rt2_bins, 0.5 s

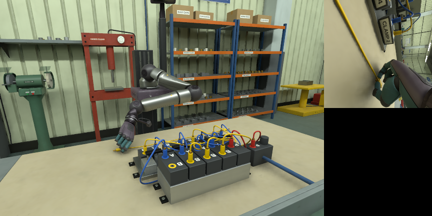R 439 -280 821, -2 -61 -79, 100 -3 0, 1, tips 18 35 106, 18 59 108, 7 44 68, -10 40 60, -21 39 55. Base. Camera 1195 -350 1212, -90 35 -25, 37 93 -3

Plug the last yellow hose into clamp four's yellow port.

0 128 128 146 130 128 128 255 127 124 132 127 131 132 128 129 125 128 129 126 127 130 125 128 128 128
